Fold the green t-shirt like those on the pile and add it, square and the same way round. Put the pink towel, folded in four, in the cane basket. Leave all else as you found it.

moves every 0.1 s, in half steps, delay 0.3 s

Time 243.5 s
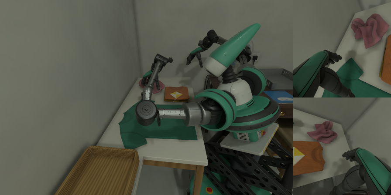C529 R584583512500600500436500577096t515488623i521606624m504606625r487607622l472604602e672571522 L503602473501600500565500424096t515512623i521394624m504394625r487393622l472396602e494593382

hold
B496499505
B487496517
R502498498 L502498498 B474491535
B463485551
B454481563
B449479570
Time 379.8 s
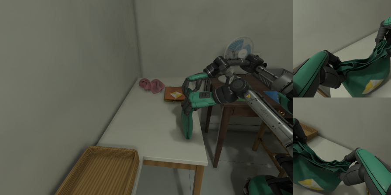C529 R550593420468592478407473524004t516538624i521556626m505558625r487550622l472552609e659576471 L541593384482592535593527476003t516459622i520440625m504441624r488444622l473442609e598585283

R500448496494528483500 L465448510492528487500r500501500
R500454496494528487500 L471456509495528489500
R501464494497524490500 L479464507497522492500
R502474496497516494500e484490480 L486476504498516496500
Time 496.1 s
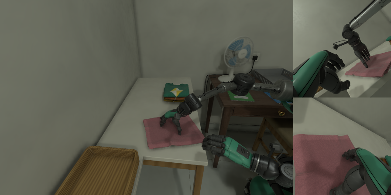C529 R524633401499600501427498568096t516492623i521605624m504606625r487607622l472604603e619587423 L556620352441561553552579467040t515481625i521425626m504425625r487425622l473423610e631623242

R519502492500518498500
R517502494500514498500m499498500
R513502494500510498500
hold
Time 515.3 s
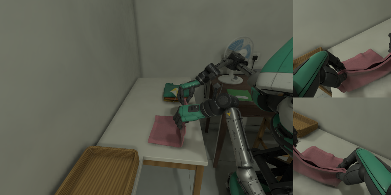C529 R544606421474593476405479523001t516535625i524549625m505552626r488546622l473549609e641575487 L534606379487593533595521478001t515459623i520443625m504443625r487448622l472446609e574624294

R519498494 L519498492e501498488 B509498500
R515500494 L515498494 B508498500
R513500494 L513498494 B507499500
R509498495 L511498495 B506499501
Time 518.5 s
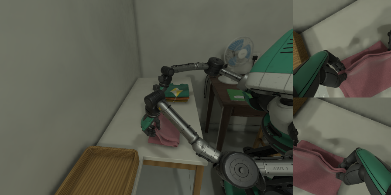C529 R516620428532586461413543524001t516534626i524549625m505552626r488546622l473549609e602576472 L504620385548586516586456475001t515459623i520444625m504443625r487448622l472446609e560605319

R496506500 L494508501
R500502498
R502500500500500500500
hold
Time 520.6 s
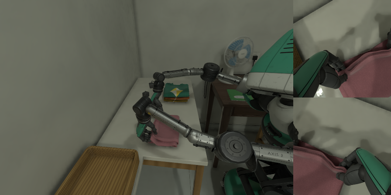C529 R512628428543579457420556523006t515535625i521555626m504556625r488552621l472556609e594582464 L500628385559580513580445477009t515464623i521441625m504440625r487440622l472440609e561597331

R502494500t500494500i500503501m500504500r500505500l501507500 L502494500l500494500
R494496501t500490500i500507501m500508500r500509500l500509500 L494494501t500507500i500492500m500492500r500492500l500491500
R486496502t500488500i500510500m500511500r500511500l500511500 L486496504i500494500
R480500502500500502500t500491500l500509500 L480500504500500502500
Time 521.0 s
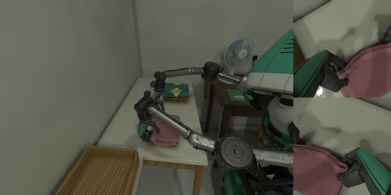C529 R514627428543579457420556523014t515533624i521563624m504562625r488562621l472563609e595581466 L502627385559580513580445477024t515473624i521434626m504434625r487433622l472432609e561599329

R478498503501500508500i500505500m500505500 L478498505501500508500
R478496503503500512500 L480494504503500512500
R482490504506500515500 L482490502504500518500
R486484502506500519500e516482512 L484484502507500521500
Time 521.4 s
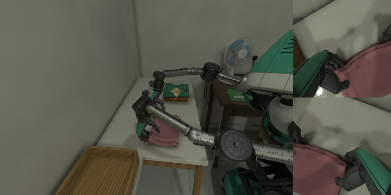C529 R512626428543580457420556523036t515521624i521572625m504573625r488573621l472574610e593582463 L499626385559579514580445477038t514479624i521426625m504426625r487426622l472424610e562595333

R492476501507500525500 L490478499507500523500
R498468500507500527500 L498468500509500525500
R506462499507500529500 L508462497509500527500
R514456496509500529500 L514456496509500529500
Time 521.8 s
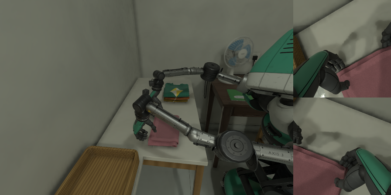C529 R507625429534585460415546525039t515520624i521574625m504574625r488574621l472576609e594580464 L495625386550585515585454475039t514480624i521426625m504426625r487425622l472424609e561596330

R519454494509500529500 L519454494509500529500
R523458493507500527500 L526458495509500529500e501520441
R520472496505500522500 L522472495509500521500
R512486499
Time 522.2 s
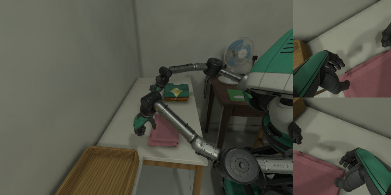C529 R507618429517592465408527527039t515520624i521574625m504574625r488574621l472576609e601576471 L495618386533592520592473473039t514480624i521426625m504426625r487425622l472424609e560602319

hold
hold
hold
B499500500
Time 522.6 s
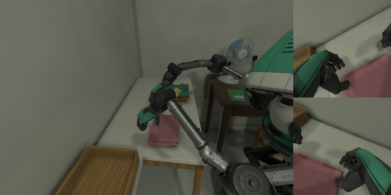C529 R510612428502595469405512528039t515520624i521574625m504574625r488574621l472576609e608573476 L498612385519595525595489472039t514480624i521426625m504426625r487425622l472424609e560606310

B491503500
B476507500
B460511500
B449514500
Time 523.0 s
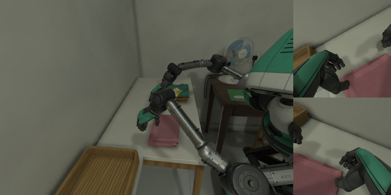C529 R510612428503595468405512528039t515520624i521574625m504574625r488574621l472576609e608573476 L498612385519595525595488472039t514480624i521426625m504426625r487425622l472424609e560606310

B443515500
B443516500
B448514500
B459512500
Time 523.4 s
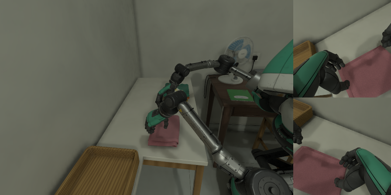C529 R523612422503595468405512527039t515520624i521574625m504574625r488574621l472576609e621573470 L510612379519595525595488472039t514480624i521426625m504426625r487425622l472424609e573605304

B473507500
hold
hold
hold
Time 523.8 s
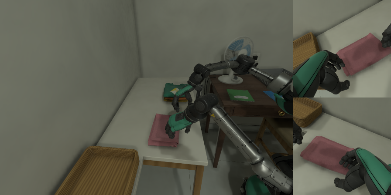C529 R543612412503595469405512528039t515520624i521574625m504574625r488574621l472576609e640573460 L531612370519595525595488472039t514480624i521426625m504426625r487425622l472424609e593606295

hold
hold
hold
hold
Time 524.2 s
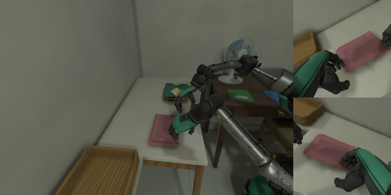C529 R545613412503595468405513528039t515520624i521574625m504574625r488574621l472576609e643573459 L532613369520595525595488472039t514480624i521426625m504426625r487425622l472424609e595606294

hold
hold
hold
R500498500t500499500r500501500l500501500 Lt501501500l500499500
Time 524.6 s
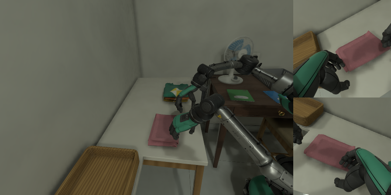C529 R546612411503595468405512528039t515520624i521574625m504574625r488574621l472576609e643573459 L533612369519595525595488472039t514480624i521426625m504426625r487425622l472424609e595606294

R494502497504496502500t500498500i500501500m500501500r500502500l500502500 L508500497500500504500i500499500r500499500
R483504494510494501500t500497500i500503500m500503500r500503500l500503500 L513500492503500508500t500503500i500498500m500498500r500498500l500498500
R475506491516490502500t500496500i500504500m500504500r500504500l500504500 L523498487504498514500
R466508488521488504500t500498500r500502500l500502500 L530496484506498517500t500503500i500498500m500497500r500497500l500497500
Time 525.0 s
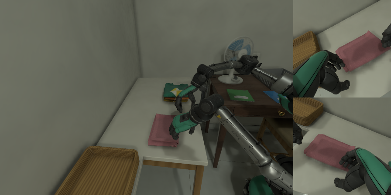C529 R545612411503595468405512528040t515520624i521574625m504574625r488574621l472576609e643573459 L533612369519595525595488472039t515480624i521426625m504426625r487425622l472424609e595606294

R464510488523486505500t500495500i500505500m500505500r500504500l500505500 L536498484507500521500t500502500i500498500
R464512488523484505500t500498500i500502500m500502500r500502500l500502500 L537498486507500523500t500503500i500497500m500498500r500497500l500497500
R464512488521486506500t501495500i500505500m500505500r500505500l500505500 L537498486507498523500m500498500
R466512488519488504500t501498500i500502500m500502500r500502500l500502500 L539498487507498523500t500502500i500498500m500498500r500498500l500498500
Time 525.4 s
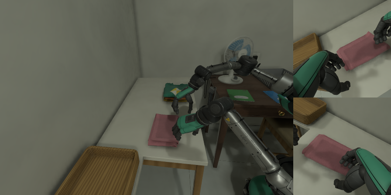C529 R540613410503598478403508522047t515516624i521578625m504578625r488578621l472580610e638573455 L537612367511596527596497473044t515483624i521424625m504424625r487423622l472421610e597610287

R469512490515490504500t500495500i500505500m500505500r500505500l500505500 L539500489507498523500t500503500i500497500m500497500r500497500l500497500
R471512489513490505500t500498500i500502500m500501500r500502500l500501500 L539502491507498525500
R473514491508492503500t500495500i500504500m500504500r500505500l501503500 L539502491509498525500t500504500i500496500m500496500r500497500l500497500
R475516491506494501500t500498500i500502500m500502500r500502500 L539502491509498525500t500502500i500498500m500498500
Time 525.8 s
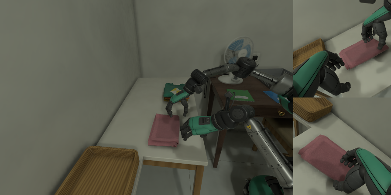C529 R533616408502600493401503514055t515512624i521582625m504582625r488582621l472585610e632573448 L543612364494595532596515474049t515485624i521421625m504421625r487421622l472418610e600616277

R477514493502496502500t500496500i500503500m500504500r500503500l500503499 L540504493507498527500t500504500i500496500m500496500r500496500l500497500
R479514492500496504500t500498500m500502500e488506483 L542510495507496529500t500502500i500498500m500498500r500498500e526520463
R479516494t500497500i500502500m500502500r500503500l500502499 L544518497508496531500t500505500i500496500m500496500r500495500l501499500e530524464
R481516494500498502500i500502500m500502500 L544522499508494533500t501502500i500498500m500498500r500498500l501499500e531530470
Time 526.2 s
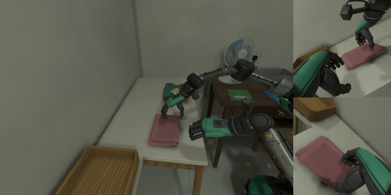C529 R527619407501600500400501508063t515508624i521586625m504586625r488586621l473588609e628575442 L550612363477590536592533477056t515489624i521417625m504417625r487417622l472415610e605621269

R483518494500498502500t500498500r500502500l500502500 L543526503508494533500t501505500i500496500m500495500r500495500l501497499e532536478
R483518494i500502500 L541530505508494533500t500502500i500498500m500498500r500498500l500497499e530538482
R485516496500498500500r500501500l500501500 L537532506507496529500t500504500i500496500m500496500r500496500l500496499
R489516495500498500500 L533534504507496525500t500502500i499498500m500498500r500498500
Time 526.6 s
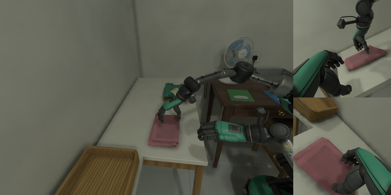C529 R523622405499600500400499506068t515506624i521588625m504588625r488589622l473590608e625577439 L558615362456581539582554482064t515493624i521414625m504414625r487413622l473412610e611626262

R494516497 L525532505505498522500t500503500i499497500m500497500r500498500l500497499
R496514498 L521534508504498520500r500498500
R498512500 L517536508504500518500
R498514500 L515540508504500514500
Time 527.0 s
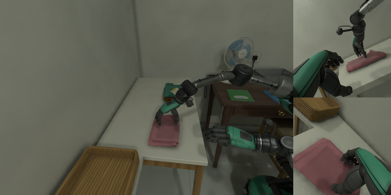C529 R520626404499600500400499504070t515504624i521590625m504589625r487590622l472592608e623580436 L565621363439568541570571487071t515496624i521410625m504410625r487409622l473408608e617634259

R498514500 L513540507501500512500
R498510500 L509536509501500508500
R500506500 L507530507501500506500e508512501
R500504500 L503520506
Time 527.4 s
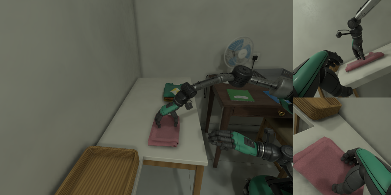C529 R519629404499600500400499504070t515504624i521590625m504589625r487590622l472592608e623581436 L569628365431559542560579489074t515498624i521409625m504409625r487408622l473407608e622640258

R500504500m500501500 L500512502500500502500
hold
Ri499500500 L502500500
hold
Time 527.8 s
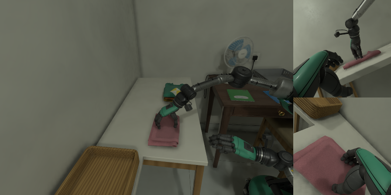C529 R519631404499600500400499504070t515504624i521590625m504589625r487590622l472592608e622582436 L570634366428555543557582490074t515498624i521409625m504408625r487408622l473407608e624643259

Rt500499500
R506500497
R513500494m501501500
R525500489
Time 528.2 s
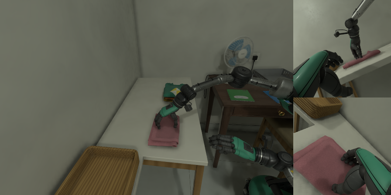C529 R519631404499600500400499504070t515504624i521590625m504589625r487590622l472592608e622582436 L570635367428555543556582490074t515498624i521409625m504408625r487408622l473407608e625643259

R534500484
R544500479500498500500t501499500e517480524
R546500479e521476524
R548500476i501499500
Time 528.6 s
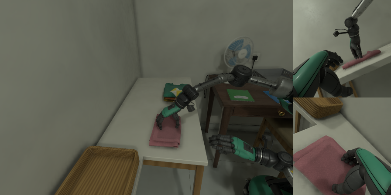C529 R522631403498600500400498504071t515504624i521590625m504590625r487590621l472592608e624581438 L570635367428555543556582490074t515498624i521409625m504408625r487408622l473407608e625643259

R546500477
R546500479500498498500m500500501 L500500500
R546500479m499500501
R544498479
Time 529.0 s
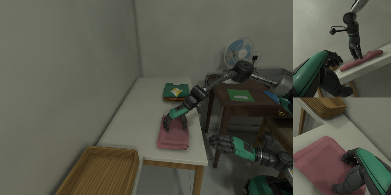C529 R531631398498600500400498503071t515504624i521590625m505590625r487590621l472592608e628577443 L570635367428555543556582490074t515498624i521409625m504408625r487408622l473407608e625643259

R544500477500498500500
R544500479e516486512
R544500479t500498501e518484512
R540500481500498498500i499500500m500499499e515486510
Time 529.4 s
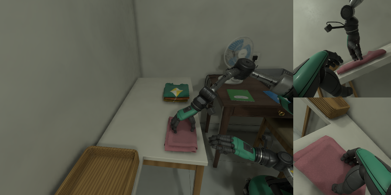C529 R540631394498600500400498502071t515504624i521589625m504591626r487590621l472592608e631575447 L570635367428555543556582490074t515498624i521409625m504408625r487408622l473407608e625643259

R536502484
R529498487i500499500m500500499r500498500l500498501
R523500487t500507500i500495500m500498500r500494500l500495501
R515500492t501517499i500490500m500496500
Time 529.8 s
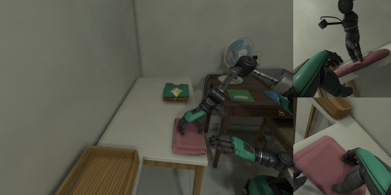C529 R548631390498600500400498501071t515504625i521589625m504590625r487590621l472592608e634572449 L570635367428555543556582490074t515498624i521409625m504408625r487408622l473407608e625643259

Rt501525498i500486500m501493500
Rt501518498m501493500r500496500l500496500
Ri500490499m500490499r500492500l500491500
Rt500503499i500492499m500489500r500487500l500487500
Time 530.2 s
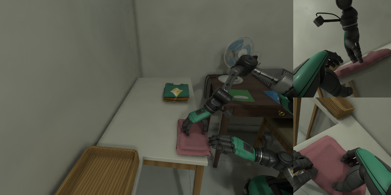C529 R553631388499600500400499501058t515513625i521583625m504588625r488585621l473587609e635571450 L570635367428555543556582490074t515498624i521409625m504408625r487408622l473407608e625643259

Rt500499500r500488500l500489500
Rm500494500r500491500l500492500
Rr500494500l500495500
Rt499499500m500497500
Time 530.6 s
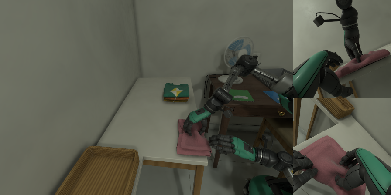C529 R553631388499600500400499501034t516525624i521572625m504577625r487575622l472576609e635571450 L570635367428555543556582490074t515498624i521409625m504408625r487408622l473407608e625643259

Rt499499500r500497500l500498500
Rt499498500l500498500
Ri500499500l500499500
R502500500t500494501i500505501m500504500r500506501l500505501
R504498500t500497501i500503501m500501500r500506500l500506500
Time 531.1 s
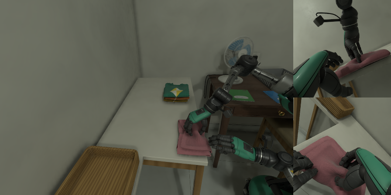C529 R552631388499600500400499501034t515523624i521570625m504573625r488567622l472569609e635571450 L570635367428555543556582490074t515498624i521409625m504408625r487408622l473407608e625643259

R506496499t500492500i500510500m500507500r500511500l500512500
R504496500t500498500i500504500m500501500r500506499l500506499
R502492500t500493500i500510500m500507500r500509500l500509499
R502486500t500498500i500504500m500501500r500503500l500503499
R502480500500500502500t500493500i500507500m500506500r500507500l500506500
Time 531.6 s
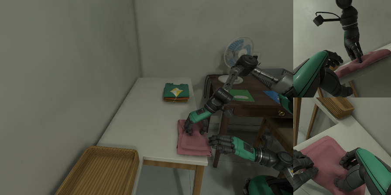C529 R553631388499600500400499501042t515518625i521574625m504576625r487573622l472575610e636571450 L570635367428555543556582490074t515498624i521409625m504408625r487408622l473407608e625643259

R504478500501500506500t500499500i500501500m500501500r500502500l500502500
R506472503501500510500t500494500i500505500m500507500r500507500l500507500
R509468505499502512500t500498500i500501500m500502500r500502500l500502500
R511470511498504516500t500493500i500506500m500507500r500507500l501506499e524486515
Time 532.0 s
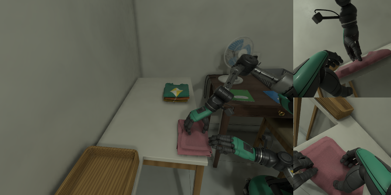C529 R553628388499600500400499501054t515513624i521582625m504581625r487581622l472583609e636570450 L570635367428555543556582490074t515498624i521409625m504408625r487408622l473407608e625643259

R518478514498504518500t500498500i500502500m500502500r500502500l501501500
R525486523495504523500t500493500i500507500m500507500r500507500l500506498
R530488529491504525500t500498500i500502500m500502500r500502500l500502499
R534492536485504530500t500495500i500505500m500505500r500505500l500504498
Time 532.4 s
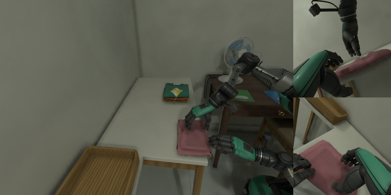C529 R555623389490599500401490502063t515508625i521586625m504586625r487586622l472588609e640568453 L570635367428555543556582490074t515498624i521409625m504408625r487408622l473407608e625643259

R538494536484504532500i500502500m500502500r500502500
R538498534486504532500
R534500530487502530500t500499500l499503499
R527506525491502527500t500501500e549540539
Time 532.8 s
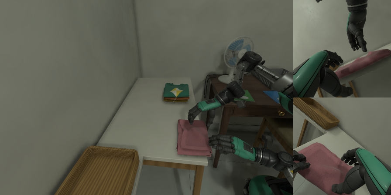C529 R559620394472596494404472506073t515503625i521591625m504591625r487592622l473590609e649570462 L570635367428555543556582490074t515498624i521409625m504408625r487408622l473407608e625643259

R525514521493502525500t500499500r500499500e539536528
R520522518495500525500t500504500i500498500m500499500
R518532516497500525500t500501500i500499500
R516536512497500525500t500504500i500498500
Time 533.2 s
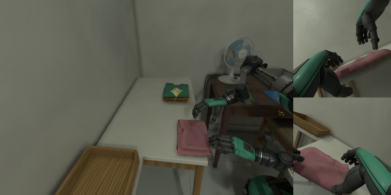C529 R566620400452587487412453511077t515501625i521593625m504593625r487593622l473592608e660579473 L570635367428555543556582490074t515498624i521409625m504408625r487408622l473407608e625643259

R513536509499500522500t500499500i500501500
R511534505499500522500
R506532503501500522500i500501500
R504530502502500520500
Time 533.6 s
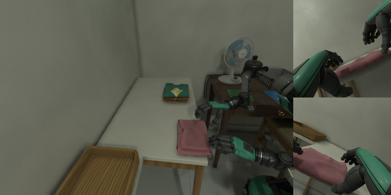C529 R569625403438577484422439513074t515503625i521591625m504592625r487592622l473593608e666588477 L570635367428555543556582490074t515498624i521409625m504408625r487408622l473407608e625643259

R504528500502498518500
R504520500502498514500
R502516500501498510500
hold
